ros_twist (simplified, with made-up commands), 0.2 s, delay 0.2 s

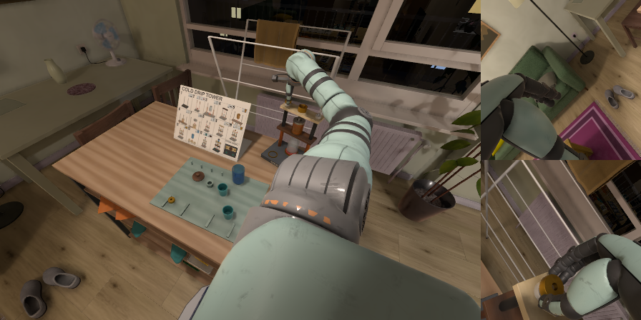R 193 -838 283, -1 0 -100, 25 -97 0, 22, tips 13 22 105, 20 56 106, 6 56 105. L 461 318 527, 0 0 -100, -100 0 0, 81, tips 13 10 103, 18 -89 104, 3 -90 105. Base. Head -63 46. Camera 30 -73 698, 31 -62 -72, -89 -46 0

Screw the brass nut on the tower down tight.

right_twist: {linear: {x: 0.001, y: -0.002, z: 0.000}, angular: {x: -0.01, y: 0.00, z: -1.56}}
right_gripper: {position: 0.007}
right_thumb: {thumb_x: 0.000, thumb_y: 0.000, thumb_z: 0.000}
right_index: {index_x: 0.000, index_y: 0.000, index_z: 0.000}
right_middle: {middle_x: 0.000, middle_y: 0.000, middle_z: 0.000}
left_twist: {linear: {x: 0.000, y: 0.000, z: 0.000}, angular: {x: 0.00, y: 0.00, z: 0.00}}
left_gripper: {position: 0.081}
left_thumb: {thumb_x: 0.000, thumb_y: 0.000, thumb_z: 0.000}
left_index: {index_x: 0.000, index_y: 0.000, index_z: 0.000}
left_middle: {middle_x: 0.000, middle_y: 0.000, middle_z: 0.000}
cmd_vel: {linear: {x: 0.000, y: 0.000}, angular: {z: 0.00}}
head: {pan: 0.00, tilt: 0.00}
